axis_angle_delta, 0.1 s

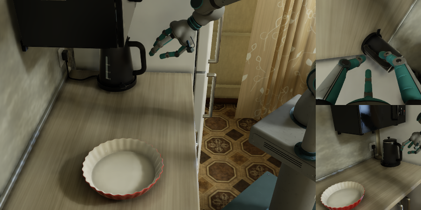R 628 217 171, 56 41 -72, 58 43 70, 55, tips 0 -20 183, 39 25 187, -40 23 187. Camera -380 1152 864, 60 -55 -58, -67 -74 1

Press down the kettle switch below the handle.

position: 0.0 0.0 0.0; gripper: 4.0; thumb: 0.0 5.4 -2.3; index: -1.8 -0.6 0.2; middle: 1.6 -1.0 0.3
